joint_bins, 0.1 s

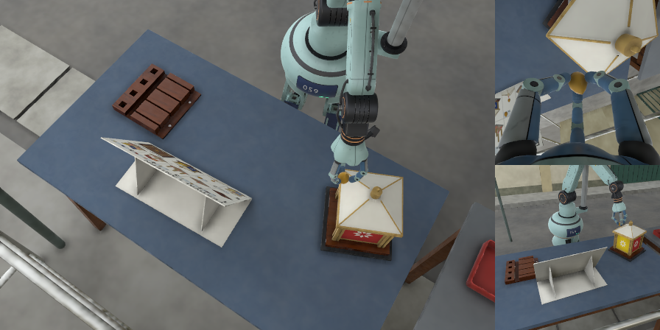R joints -17 15 108 0 37 -9, 479 154 274, 21 10 -97, 87 43 23, 26, tips 0 -21 147, 18 11 148, -19 11 148. Torso joints 290. Base. Camera 1073 67 1404, -43 -14 -89, -31 95 0

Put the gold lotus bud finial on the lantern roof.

119 130 118 121 136 144 21 128 128 128 128 128 128 128 128 128 128 128 128 128
